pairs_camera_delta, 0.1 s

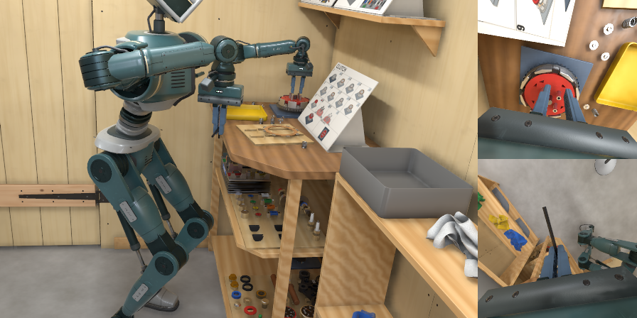R -53 -78 1228, -7 93 35, -98 -13 13, 4. L 262 -311 2110, -8 90 42, -99 -3 -14, 27. Base. Camera 1388, 7 -93 -35

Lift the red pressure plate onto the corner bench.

R: position x=+0 y=+0 z=+0 grip=-3 | L: position x=+2 y=-11 z=+32 rotation rx=-2.8 ry=-0.1 rz=-0.3 | base forward=+0 left=+0 turn_left=+0.0
